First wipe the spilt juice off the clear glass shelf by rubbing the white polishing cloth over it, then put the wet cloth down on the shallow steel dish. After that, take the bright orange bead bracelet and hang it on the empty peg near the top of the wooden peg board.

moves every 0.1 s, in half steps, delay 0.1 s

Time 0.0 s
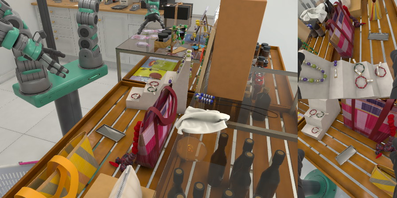C532 R410594472572562530531510405126t500425646i512574647m488574647e318534496 L499594596492546411410535526126t500575645i512426647m488426647e451545686

hold
R512502498500502500500t500506500i500494500m500494500
R531504493498504501500t500512500i500489500m500489500
R555506488498508501500t500511500i500489500m500489500
R576508485498512501500t500509499i500490499m500490499
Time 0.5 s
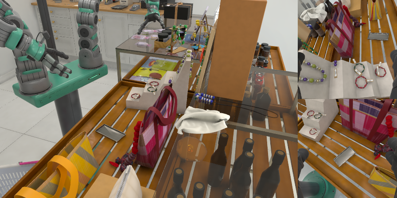C532 R416595470573563528528510404110t500436646i512563647m488563647e323533495 L499594596492546411410535526126t500575645i512426647m488426647e451545686

R589512482498514501500t500507500i500489500m500489500
R597512480496516501500t500506500i500489500m500489500
R601514478496518501500t500506500i500488500m500488500
R600514476496518501500t500506500i500489500m500489500
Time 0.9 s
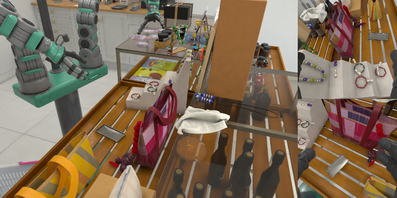C532 R437598466574565519517509402089t500444646i512550647m488550647e340533493 L499594596492546411410535526126t500575645i512426647m488426647e451545686

R598512477496518501500t500507500i500489500m500489500
R598510477497518499500t500508500i500495500m500495500
R601512478496518499500t500509500i500495500m500495500
R600512476496516501500t500509500i500496500m500496500
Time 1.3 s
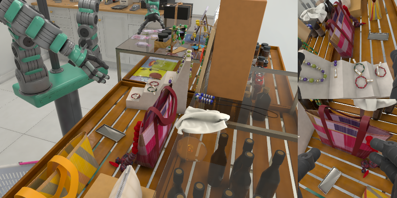C532 R461601460575566508504507400069t500454646i512540647m488540647e359534492 L499594596492546411410535526126t500575645i512426647m488426647e451545686

R599512479496516501500t500509500
R598512477496518499500t500506499i500492499m500492499
R598514477496518499500t500501500i500499500m500499500
R599514479496518499500t500505499i500497499m500497499
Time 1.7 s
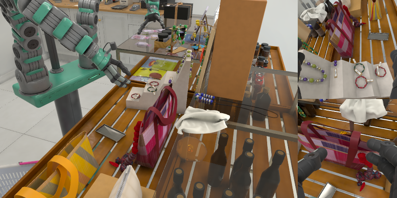C532 R482603455574568498493505400057t500461646i512535646m488535646e380536493 L499594596492546411410535526126t500575645i512426647m488426647e451545686

R600518476497518499500t500501500i500502500m500502500
R598518477496516499500
R598524477496514501500
R598522477497514499500
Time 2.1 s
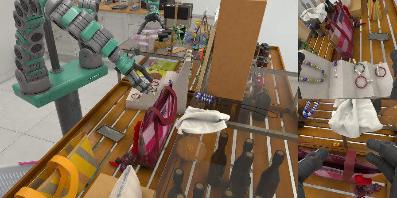C532 R501607450572568490483503401057t500463645i512536646m488536646e401543494 L499594596492546411410535526126t500575645i512426647m488426647e451545686

R596528478497514499500
R595528476496514499500
R594530477497512499500
R587528481497510497500
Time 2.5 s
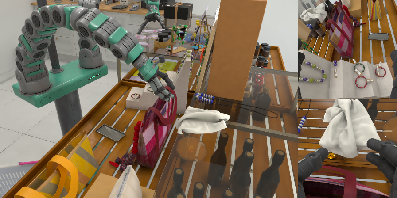C532 R521613446570569482475501403057t500462645i512536646m488536646e420556493 L499594596492546411410535526126t500575645i512426647m488426647e451545686

R572526482497510499500
R551518488497508499500
R529508492
hold
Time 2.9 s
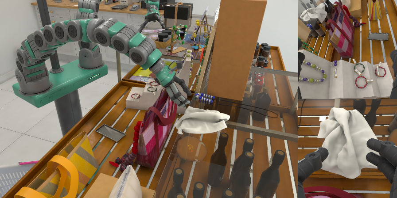C532 R533617443569569478470500405057t500462645i512536646m488536646e430567490 L499594596492546411410535526126t500575645i512426647m488426647e451545686

hold
hold
hold
R513518495
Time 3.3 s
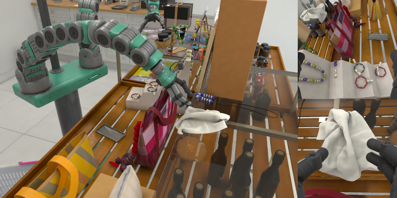C532 R533617443570568478470500405057t500462645i512536646m488536646e430567490 L499594596492546411410535526126t500575645i512426647m488426647e451545686

R527538492
R536552489
R540560487t500503500i500497500m500497500
R536552489t500505500i500495500m500495500
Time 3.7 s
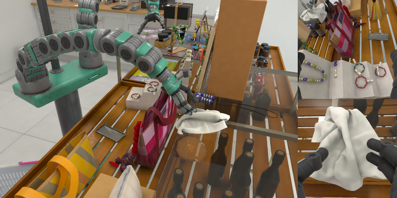C532 R540627440570568478470500405056t500463645i512536646m488536646e436580487 L499594596492546411410535526126t500575645i512426647m488426647e451545686

R527542492t500505500
R521530494t500507499i500495500m500495500
R518528496t500501500i500498500m500498500
R509516497t500508499i500494499m500494499
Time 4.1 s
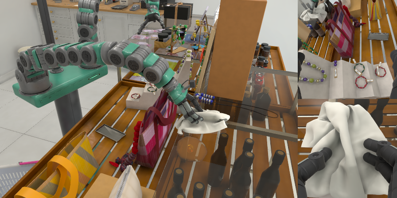C532 R545635439569569478470500405044t500469645i512531646m488531646e441591484 L499594596492546411410535526126t500575645i512426647m488426647e451545686

R504504499t500499500i500501500m500501500
hold
Rt500502501i500498501m500499501
R500502500i500496501m500497501
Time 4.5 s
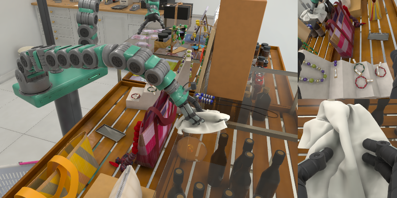C532 R545635439570568477469499405043t500470645i512530647m488530646e441591485 L499594596492546411410535526126t500575645i512426647m488426647e451545686

Ri500495500m500496501
Rt500505500i500494500m500496501
Rt500506500i500494500m500495500
Rt500506500i500494500m500495500
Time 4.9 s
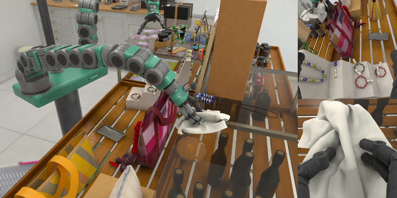C532 R545635439570568477469499405032t500477646i512523647m488528647e441591484 L499594596492546411410535526126t500575645i512426647m488426647e451545686

Rt500505500i500494500m500495500
Rt500506500i500494500m500495500
Rt500506500i500494500m500495500
Rt500506500i500494500m500495500
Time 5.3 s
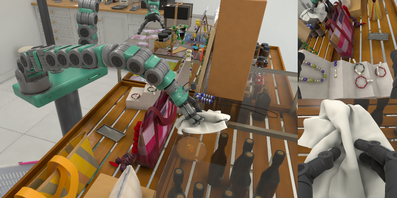C532 R545635439570568477469499405020t500484646i512516647m488525647e441591484 L499594596492546411410535526126t500575645i512426647m488426647e451545686

Rt500506500i500494500m500495500
Rt500505500i500494500m500494500
Rt500505500i500494500
Rt500506500i500494500m500494500
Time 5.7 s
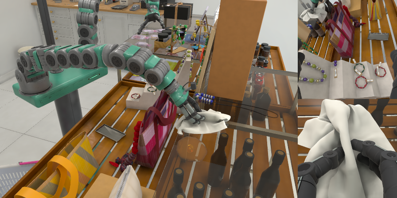C532 R545635438570568477469499405007t500491646i512509647m488521647e441591484 L499594596492546411410535526126t500575645i512426647m488426647e451545686

Rt500506500i500494500m500494500
Rt500506500i500494500m500494500
Rt500505499i500493499m500494499
Rt500505499m500494500
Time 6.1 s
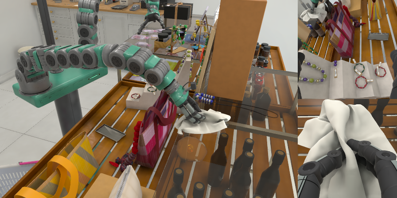C532 R545635439570568477469499405000t500494647i512507649m488517647e441591484 L499594596492546411410535526126t500575645i512426647m488426647e451545686

Rt500503499i500496498m500494500
Rm500495500
Rm500494500
Ri500495498m500494500
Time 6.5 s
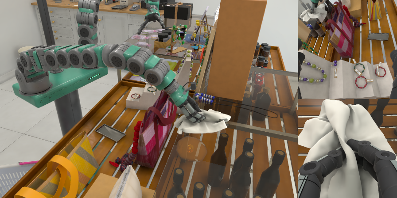C532 R545635439570568477469499405000t500494647i512507649m488511647e441591484 L499594596492546411410535526126t500575645i512426647m488426647e451545686

Rm500494500
Rm500494499
Rm500493499
hold
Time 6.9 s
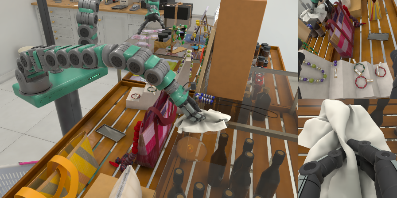C532 R545635439570568477469499405000t500494647i512507649m488508647e441591484 L499594596492546411410535526126t500575645i512426647m488426647e451545686

Rm500494499
Rm500493499
Rt500510495i500491496m500494497
Rt500521489i500483492m500486493
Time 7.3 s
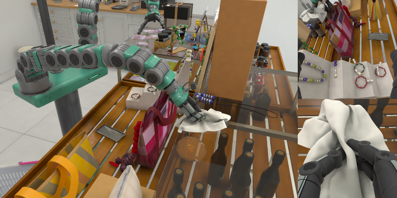C532 R545635438570568477469499405000t500494647i512507648m488506648e441591484 L499594596492546411410535526126t500575645i512426647m488426647e451545686

Rt500530481i500475486m500478488
Rt500531479i500473485m500476487
hold
hold
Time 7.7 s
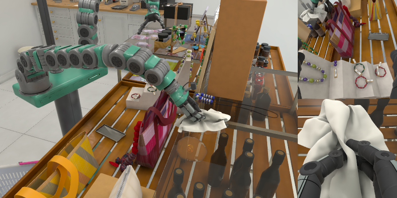C532 R545635439570568477469500405000t500496646i512506648m488506647e441591484 L499594596492546411410535526126t500575645i512426647m488426647e451545686

hold
R495504481499504498500
R491504457498506494500
R484504438497508492500
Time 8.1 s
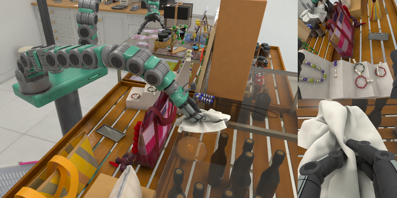C532 R545635434571566475467499405000t500496646i512506648m488506647e440592483 L499594596492546411410535526126t500575645i512426647m488426647e451545686

R480504428497510492500
R478502423497512491500
R476502423497512491500
R474502424497512491500
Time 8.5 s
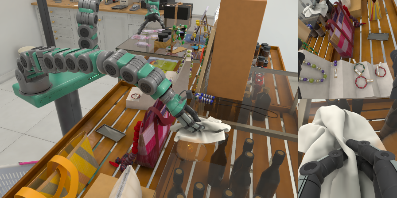C532 R540635419573561468460500408000t500496646i512506648m488506647e437595476 L499594596492546411410535526126t500575645i512426647m488426647e451545686

R473502425496514489500
R471504427494514489500t500525484i500478488m500481490
R472502429495512491500t500520489i500482491m500485493
R472502429495512491500t500522487i500480490m500483492
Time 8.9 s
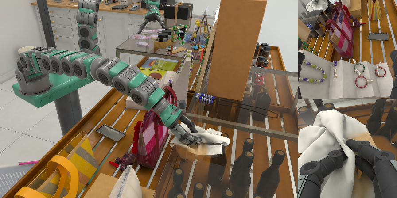C532 R534635403573555460452500412000t500496646i512506648m488506647e433598470 L499594596492546411410535526126t500575645i512426647m488426647e451545686

R472502429494512489500t500525484i500478488m500481490
R470502430491510488500t500528482i500476487m500479489
R470502428491510488500t500530480i500474485m500477487e475524467
R470502430491512488500e477528466
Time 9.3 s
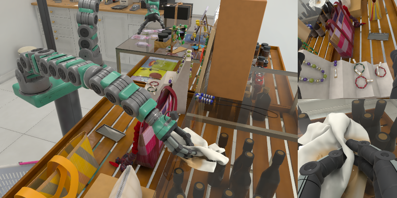C532 R528635387574547451445500416000t500496646i512505648m488506647e429603463 L499594596492546411410535526126t500575645i512426647m488426647e451545686

R468502429491512486500e478530470
R466498431491510486500
R469490437488510485500
R473460455491508486500t500528482i500476487m500478488
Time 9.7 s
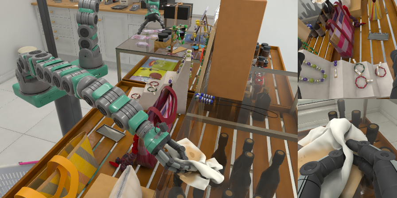C532 R521634372574535442438500421000t500496646i512505648m488506647e424609457 L499594596492546411410535526126t500575645i512426647m488426647e451545686

R478430476493504492500t500528481i500475486
R483402489494504494500t500524485i500479489m500482490
R484396497495502493500t500518490i500484492m500486493
R487396505496502495500t500516492i500486494m500488495
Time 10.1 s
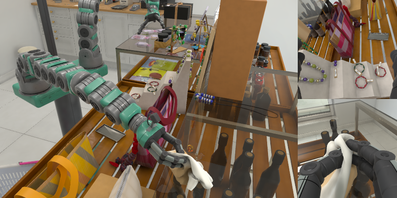C532 R517615369574528439436500423000t500496646i512505648m488506647e421600457 L499594596492546411410535526126t500575645i512426647m488426647e451545686

R491408510497500497500
R503444526501498502500t500517491i500485493m500487494
R514482538505496507500t500516492i500486494m500488495
R521524533506496506500t500517491i500485493m500487494
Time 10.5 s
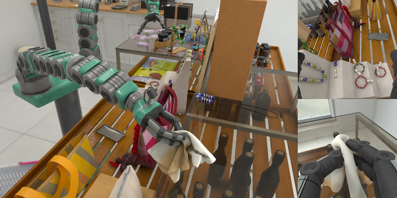C532 R518603375575530441438500422000t500496646i512505648m488506647e422591461 L499594596492546411410535526126t500575645i512426647m488426647e451545686

R516560515506498506500t500516492i500486494m500488495
R517584505505498507500
R516590498504498505500
R514586497504500505500
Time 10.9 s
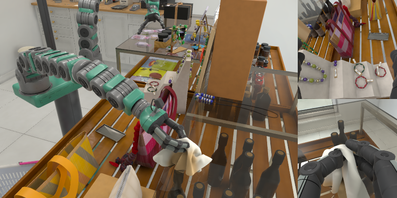C532 R521619376574535443439500421000t500496646i512505648m488506647e424598461 L499594596492546411410535526126t500575645i512426647m488426647e451545686

R512580498504500505500i500486493
R508566499
R503552501503500503500
R510530526505496507500
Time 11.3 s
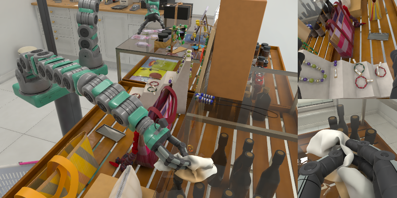C532 R523634376573539444439500421000t500496646i512505648m488506647e427607460 L499594596492546411410535526126t500575645i512426647m488426647e451545686

R521512552506494511500
R526504565509492512500t500517491i500485493m500487494
R529504573509492512500t500520488i500483491m500485492
R529504573509492512500t500523487i500480490m500483491e515470531
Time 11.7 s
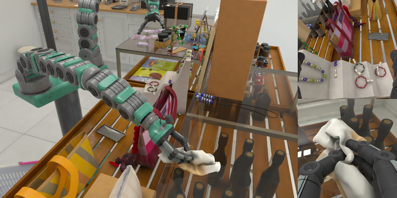C532 R527635388573546449443499418000t500496646i512505648m488506647e430599466 L499594596492546411410535526126t500575645i512426647m488426647e451545686

R529504574509492512500t500525484i500478488m500481490e517476530
R529504574509492512500t500527482i500476487m500479488
R530504576509492512500t500530480i500474485m500477487 L500500500
R529504574508492510500
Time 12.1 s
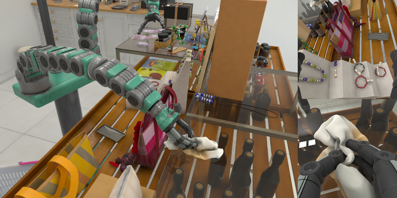C532 R534634406571555457448499414000t500496646i512505648m488506647e433593473 L499594596492546411410535526126t500575645i512426647m488426647e451545686

R530504576508492510500
R527506575506492511500
R527504575506492511500
R525494574505492509500
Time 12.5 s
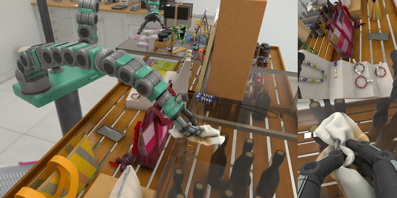C532 R540634422570561463453500412000t500496646i512505648m488506647e438589481 L499594596492546411410535526126t500575645i512426647m488426647e451545686

R520480572505492509500
R507452561505494507500t500527482i500476486m500478488
R494424549503498503500t500522487i500480490m500483492
R481408541503500503500t500521488i500482491m500484492
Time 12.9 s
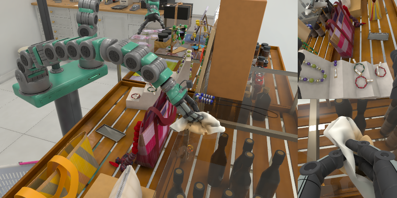C532 R541625433569564466456500410000t500496646i512505648m488506647e438580489 L499594596492546411410535526126t500575645i512426647m488426647e451545686

R469412537505500507500t500516492i500486493m500488495
R458414524503502509500t500518490i500484492m500486494
R451418518503504509500t500521488i500481490m500484492
R457440511505504507500t500524486i500479489m500482491
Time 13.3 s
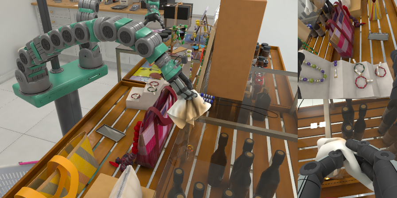C532 R532606440565569467455500411000t500496646i512505648m488506647e433565495 L499594596492546411410535526126t500575645i512426647m488426647e451545686

R470458507504502505500t500526483i500477487m500480489
R486480503t500525484i500478488m500480490
Rt500520489i500483491m500485493
Rt500515492i500486493m500488495
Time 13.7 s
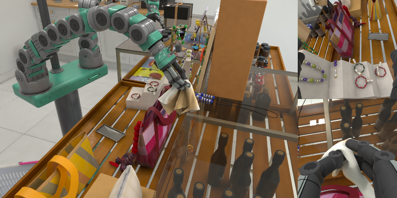C532 R528601441563570467454500411000t500496646i512505648m488506647e430561495 L499594596492546411410535526126t500575645i512426647m488426647e451545686

R500500500
hold
hold
hold
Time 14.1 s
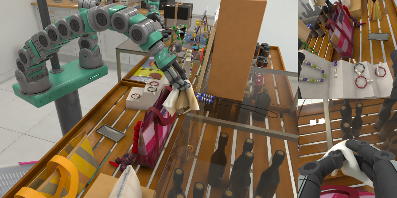C532 R528601441563571467454500411000t500496646i512505648m488506647e430561495 L499594596492546411410535526126t500575645i512426647m488426647e451545686

hold
hold
hold
hold
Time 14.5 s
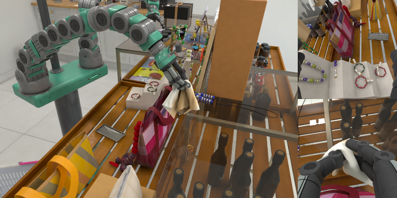C532 R528601441563570467454500411000t500496646i512505648m488506647e430561495 L499594596492546411410535526126t500575645i512426647m488426647e451545686

hold
hold
hold
hold
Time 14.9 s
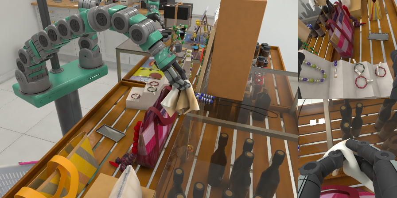C532 R528601441563571467454500411000t500496646i512505648m488506647e430561495 L499594596492546411410535526126t500575645i512426647m488426647e451545686

hold
hold
hold
hold
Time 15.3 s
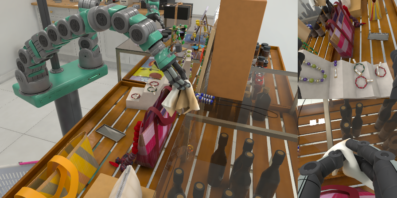C532 R528601441563571467454500411000t500496646i512505648m488506647e430561495 L499594596492546411410535526126t500575645i512426647m488426647e451545686

hold
hold
hold
hold
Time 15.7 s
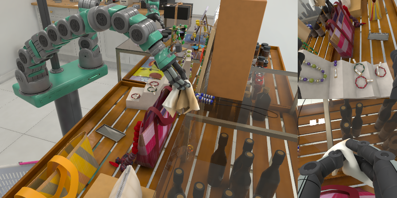C532 R528601441563571467454500411000t500496646i512505648m488506647e430561495 L499594596492546411410535526126t500575645i512426647m488426647e451545686

hold
hold
hold
hold
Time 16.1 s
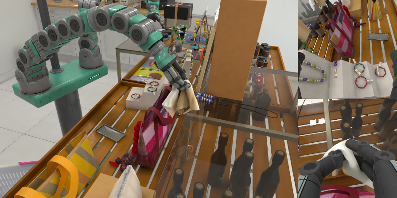C532 R528601441563571467454500411000t500496646i512505648m488506647e430561495 L499594596492546411410535526126t500575645i512426647m488426647e451545686

hold
hold
hold
hold
